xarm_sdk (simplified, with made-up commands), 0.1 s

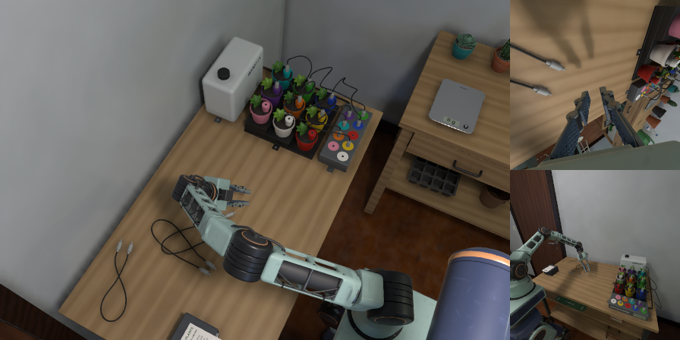R 525 -194 107, -35 -53 -78, 26 -85 46, 24. Base. Camera 179 416 1511, 22 -44 -87, -89 -46 0
arm.set_servo_cartesian([525.1, -193.7, 106.7, 149.4, 25.7, 3.0])
arm.set_gripper_position(151)
base.move(0.0, 0.0, 0.0)

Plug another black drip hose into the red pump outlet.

arm.set_servo_cartesian([539.6, -138.4, 94.6, 157.9, 35.1, 14.8])
